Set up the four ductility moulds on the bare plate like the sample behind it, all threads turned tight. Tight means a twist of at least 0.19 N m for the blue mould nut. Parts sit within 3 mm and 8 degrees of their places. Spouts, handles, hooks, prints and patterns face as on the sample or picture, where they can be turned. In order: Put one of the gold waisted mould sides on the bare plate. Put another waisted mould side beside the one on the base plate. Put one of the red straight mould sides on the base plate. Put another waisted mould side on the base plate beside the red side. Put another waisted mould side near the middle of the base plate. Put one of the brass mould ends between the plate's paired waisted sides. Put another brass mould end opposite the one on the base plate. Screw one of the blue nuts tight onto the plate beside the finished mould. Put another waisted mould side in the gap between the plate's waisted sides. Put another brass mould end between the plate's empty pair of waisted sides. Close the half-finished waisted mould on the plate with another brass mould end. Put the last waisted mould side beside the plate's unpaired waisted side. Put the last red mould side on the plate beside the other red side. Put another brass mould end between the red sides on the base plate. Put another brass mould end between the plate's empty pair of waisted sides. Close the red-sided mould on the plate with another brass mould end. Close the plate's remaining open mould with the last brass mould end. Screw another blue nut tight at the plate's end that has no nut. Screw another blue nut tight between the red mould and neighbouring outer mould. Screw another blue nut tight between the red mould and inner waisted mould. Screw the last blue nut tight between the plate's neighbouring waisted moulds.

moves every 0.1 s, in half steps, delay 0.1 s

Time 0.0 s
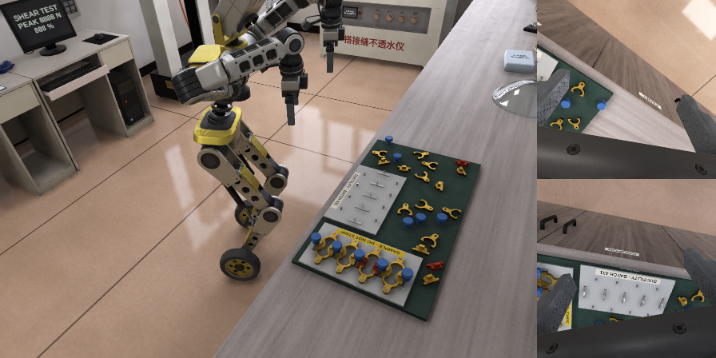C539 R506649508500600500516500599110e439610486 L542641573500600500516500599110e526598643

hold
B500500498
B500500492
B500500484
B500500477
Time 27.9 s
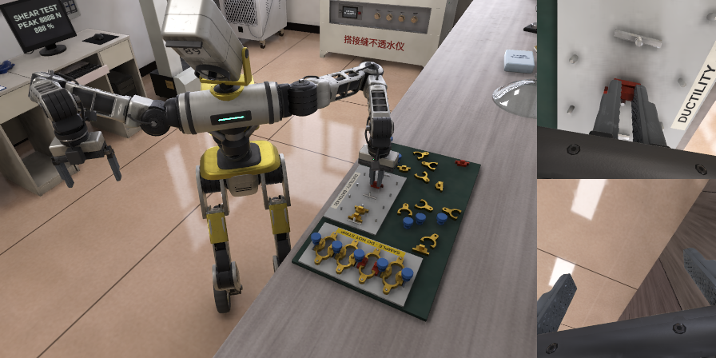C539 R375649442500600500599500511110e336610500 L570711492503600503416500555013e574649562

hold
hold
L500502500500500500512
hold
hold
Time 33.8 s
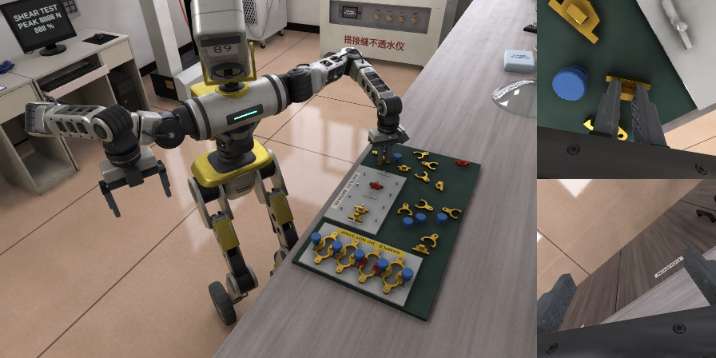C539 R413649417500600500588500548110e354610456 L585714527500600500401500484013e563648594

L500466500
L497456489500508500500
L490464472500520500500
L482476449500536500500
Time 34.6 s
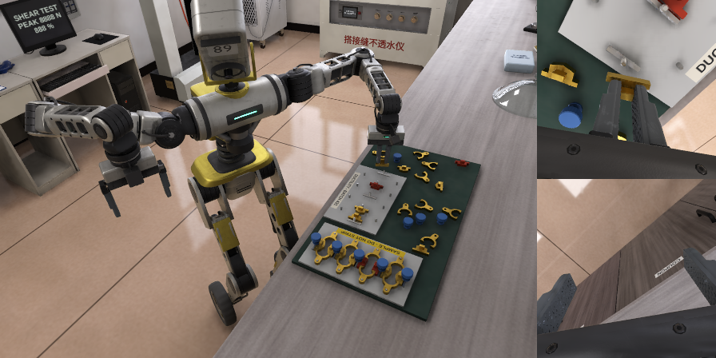C539 R413649417500600500588500548110e354610456 L579705511500600501403500524013e573645583

L482498449498538499500
L488502471498522499500
L494508486500510500500
L498510495500504500500
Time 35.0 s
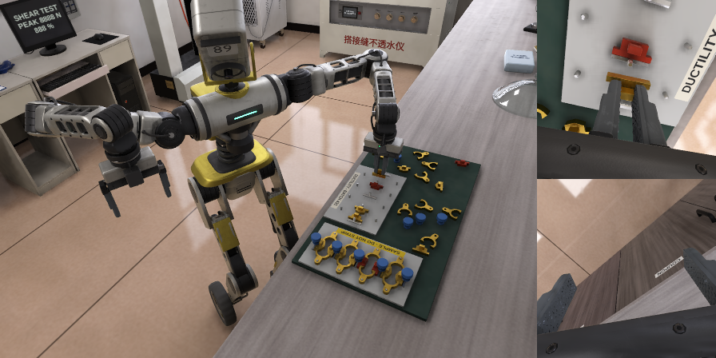C539 R413649417500600500588500548110e354610456 L574705499500600500415500553013e580642571

hold
L500500500
hold
hold
L500508500
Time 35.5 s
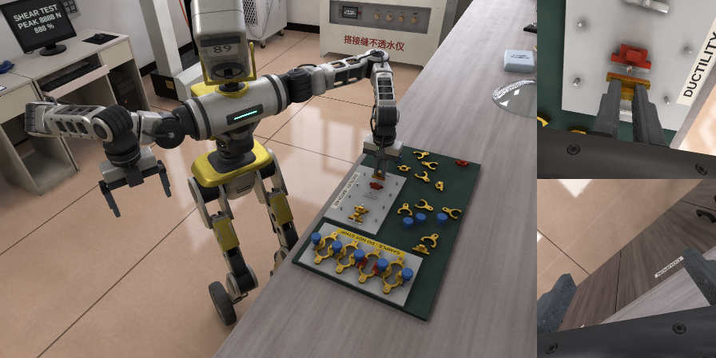C539 R413649417500600500588500548110e354610456 L574706498500600500416500555013e580642570

L500518500
L500520500
L500518500
L500516500
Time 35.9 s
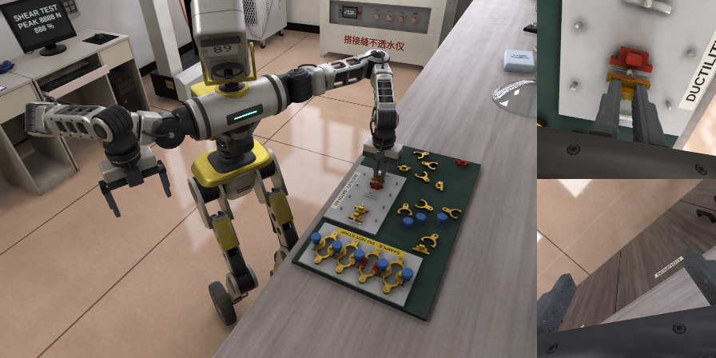C539 R413649417500600500588500548110e354610456 L574710498500600500416500555013e581642569

L500514500
hold
hold
hold
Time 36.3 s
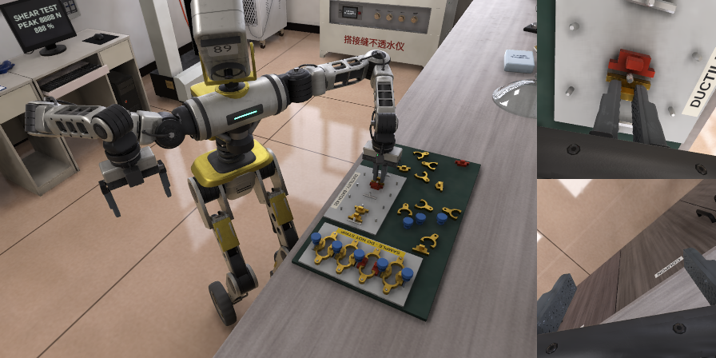C539 R413649417500600500588500548110e354610456 L574712498500600500416500555013e581643569

hold
L501500498499500502513
hold
L500500500500500500500
hold
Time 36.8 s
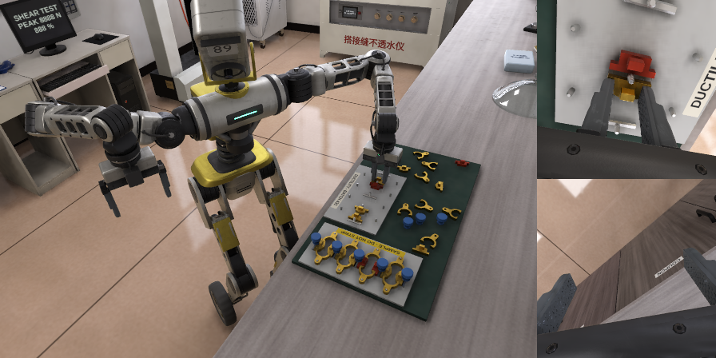C539 R413649417500600500588500548110e354610456 L574712498500600500416500555026e581643569

L500498500
L500484500
L502470501
L515478510500496500500
L533492522500492500500
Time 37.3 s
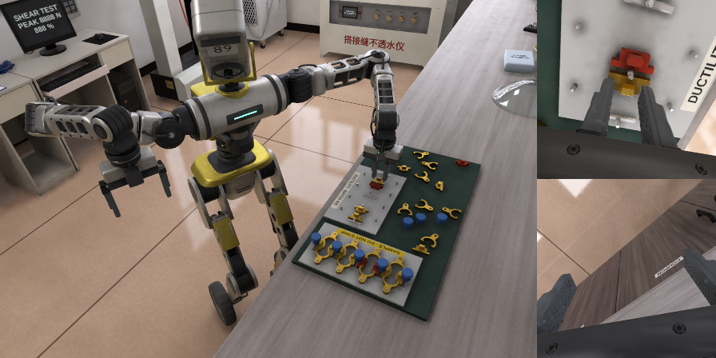C539 R413649417500600500588500548110e354610456 L574709498500600500416500555026e580642569

L556500535500486500500
L570502544500482500500
L577502548500482500500e477510535
L575502547500482500500e481512526
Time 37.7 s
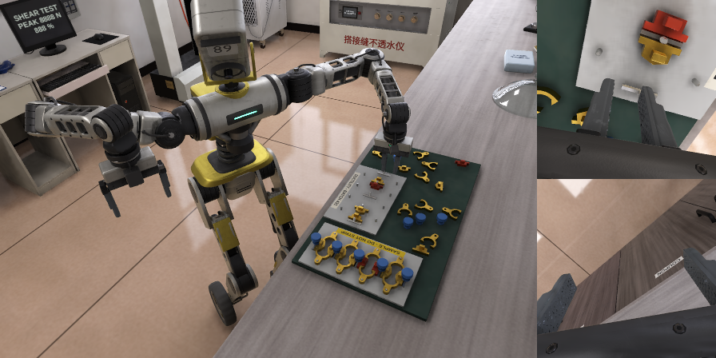C539 R413649417500600500588500548110e354610456 L585708505500600500411500546026e577643577

L558502535500484500500e489508517
L539502525501490498500e494504508
L520500513501496498500
hold
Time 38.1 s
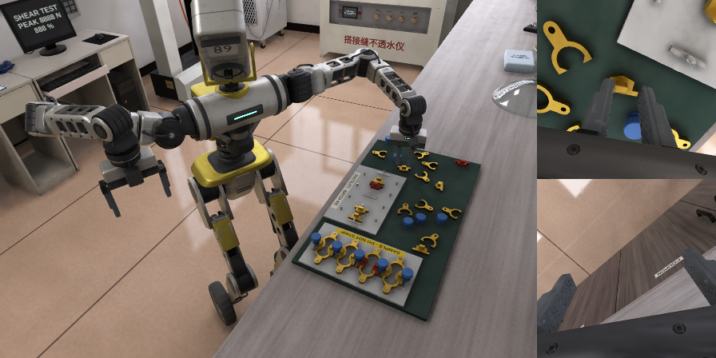C539 R413649417500600500588500548110e354610456 L598708513500600500407500536026e574645581

hold
hold
hold
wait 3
L499516497
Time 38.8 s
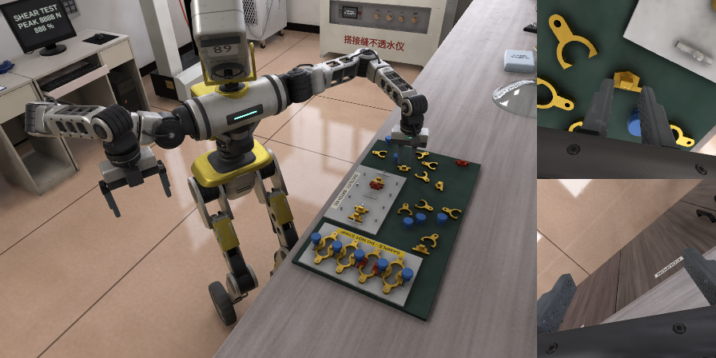C539 R413649417500600500588500548110e354610456 L599708514500600500407500535026e574645581

L501530498
L500528500
L500518500
L500508500500498500500
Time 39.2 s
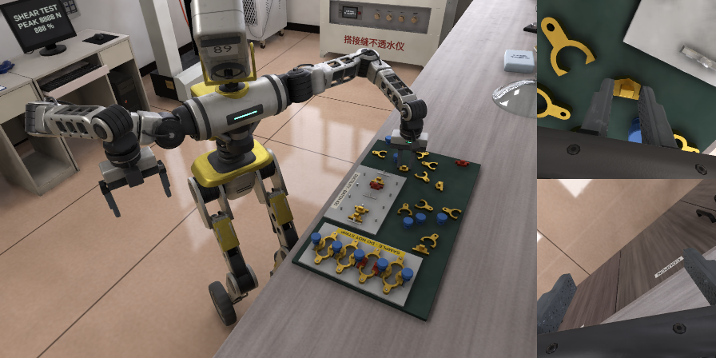C539 R413649417500600500588500548110e354610456 L599713514500600500407500536026e575645580

hold
L500500500
hold
L500500500500500500474
hold
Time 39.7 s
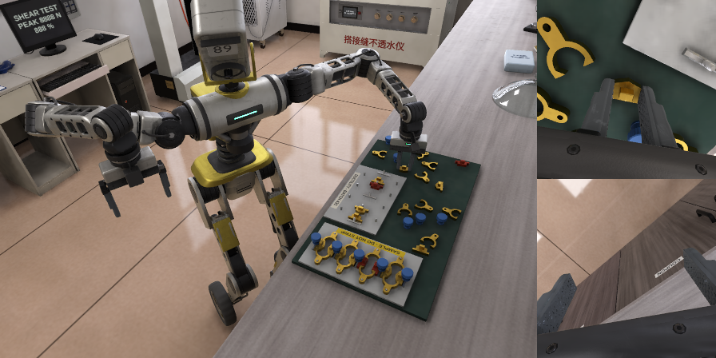C539 R413649417500600500588500548110e354610456 L599714514500600500406500535026e575645580

hold
hold
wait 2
L500496500
L500478500
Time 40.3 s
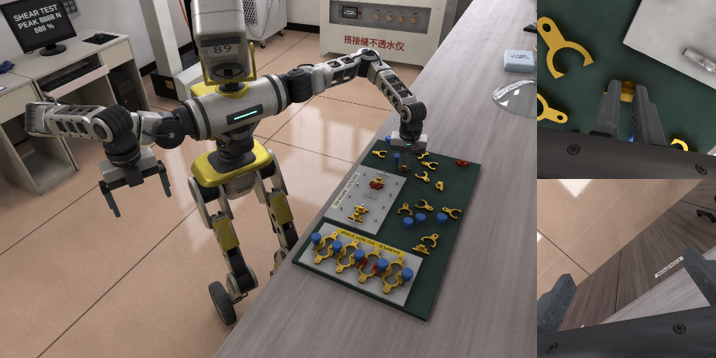C539 R413649417500600500588500548110e354610456 L599714514500600500406500535013e575645580

L497460496
L482460483500504500500
L461470463500508500500
L438482442500510500500
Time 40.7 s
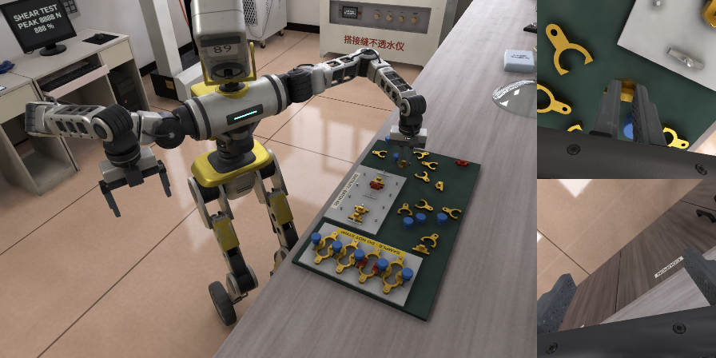C539 R413649417500600500588500548110e354610456 L596707511500600500407500537013e575644580

L421490426502512501500
L413496420500514500500
L412498419499516502500
Re499500502 L411500421499514502500e529478407
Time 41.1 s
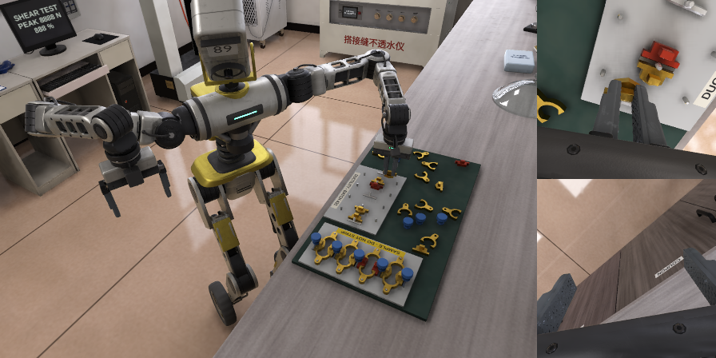C539 R413649417500600500588500548110e354610456 L579705495500600500411500546013e581642568

L416500424500514500500
L438498442500510500500
L457500461499506502500
L479506480497504501500
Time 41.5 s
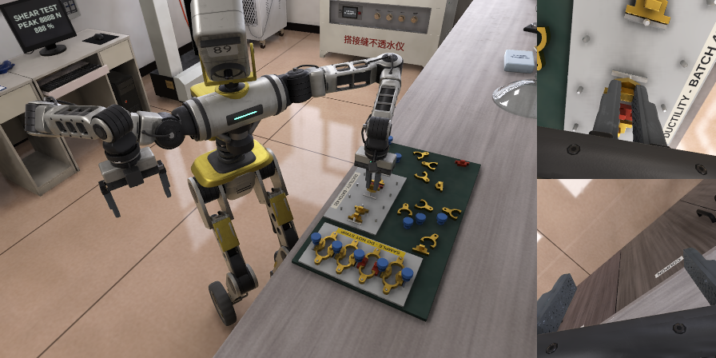C539 R413649417500600500588500548110e354610456 L563705480500600501416500554013e586638548

L491512491
hold
hold
hold
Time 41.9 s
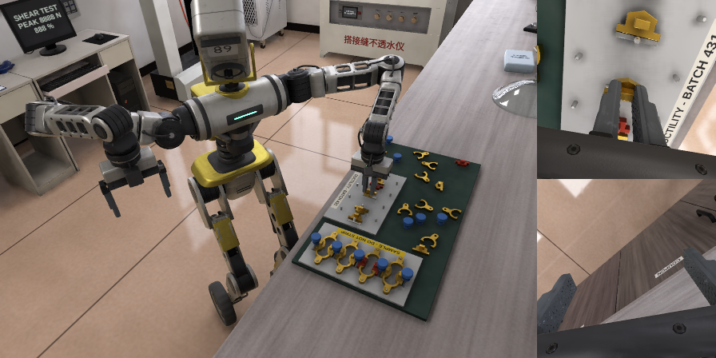C539 R413649417500600500588500548110e354610456 L561706478500600500416500555013e586638544

hold
hold
L502500501
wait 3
L500508500
L500516500
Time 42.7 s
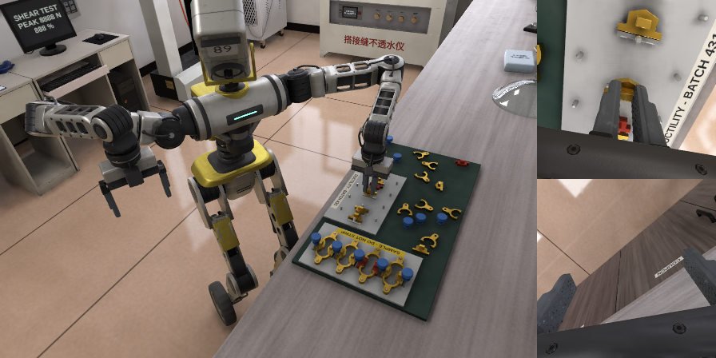C539 R413649417500600500588500548110e354610456 L561706478500600500416500555013e586638545

L500518500
L500518500
L500516500
L500512500
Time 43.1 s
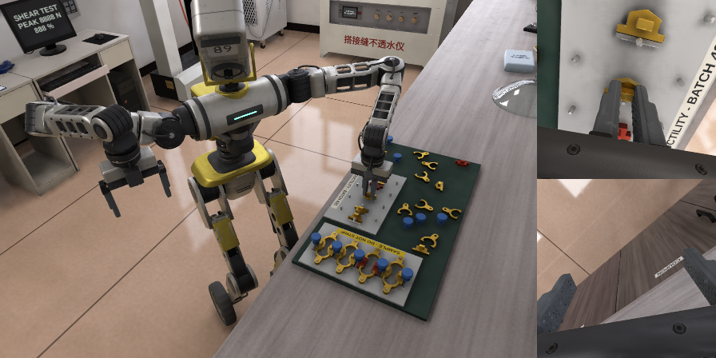C539 R413649417500600500588500548110e354610456 L561710478500600500416500555013e586639544

L500506500
hold
hold
L499500502500500500514
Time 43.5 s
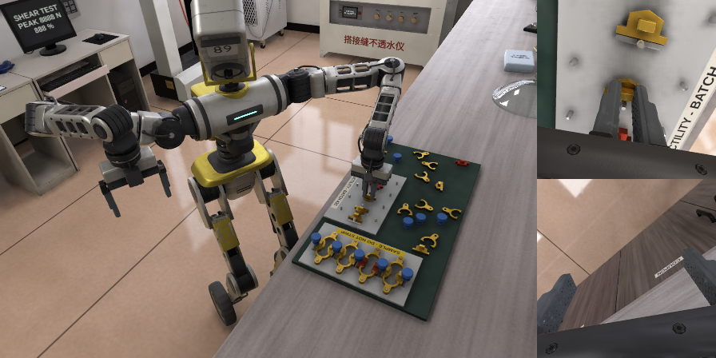C539 R413649417500600500588500548110e354610456 L561712478500600500416500555013e586640544

hold
hold
hold
L501498498
L501484498
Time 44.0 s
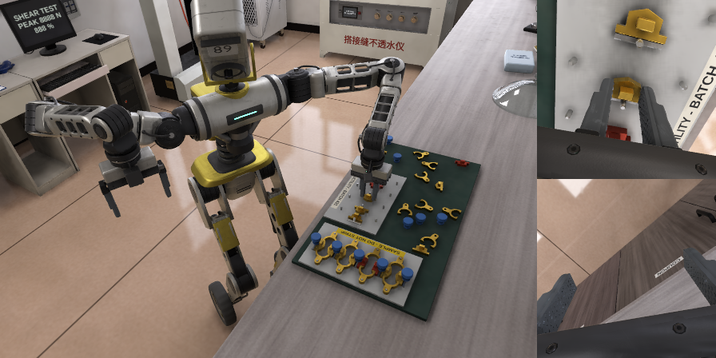C539 R413649417500600500588500548110e354610456 L561712478500600500416500555027e586640544

L503472499
L516478495500496500500
L537492486500492500500
L558500476502486501500
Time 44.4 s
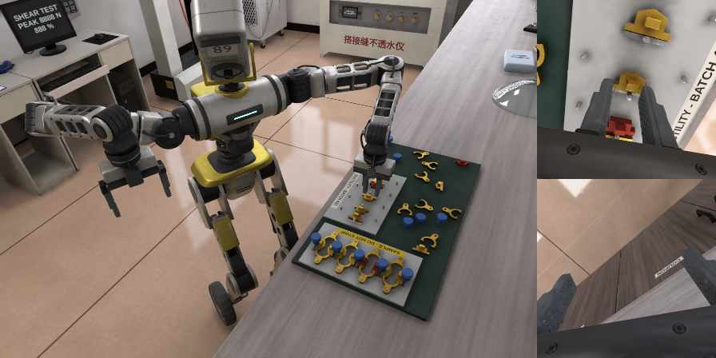C539 R413649417500600500588500548110e354610456 L564708477500600499415500553027e586639545

L574502471500482500500
L581500471500480500500
L579502472500482500500e500494475
L562504477501486498500
